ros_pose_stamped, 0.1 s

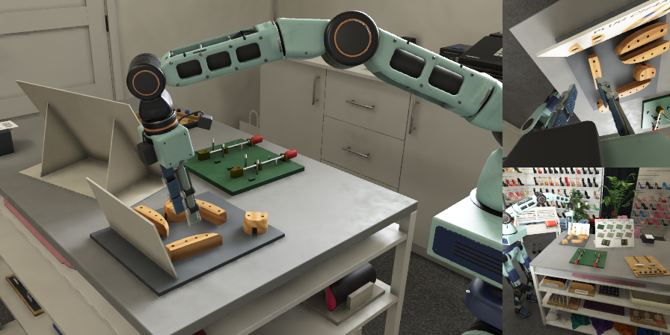R 476 438 138, -4 -21 -98, 99 -12 -1, 47. Base. Camera -307 964 638, 68 -61 -40, -66 -75 1
pose: {position: {x: 0.4755, y: 0.4379, z: 0.1379}, orientation: {x: 0.742, y: 0.661, z: -0.085, w: 0.066}}
gripper: {position: 0.0470}
base: {forward: 0.0000, left: 0.0000, turn_left: 0.000}

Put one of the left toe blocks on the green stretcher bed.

pose: {position: {x: 0.4795, y: 0.4372, z: 0.1359}, orientation: {x: 0.742, y: 0.661, z: -0.085, w: 0.066}}
base: {forward: 0.0000, left: 0.0001, turn_left: 0.000}
